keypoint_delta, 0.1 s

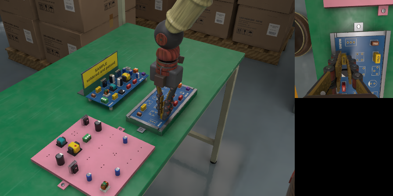R 62 608 742, 0 100 0, -85 0 53, 11. Camera 659, 1 60 80, 100 -1 0

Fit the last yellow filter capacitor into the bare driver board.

R500501500512499492487499508
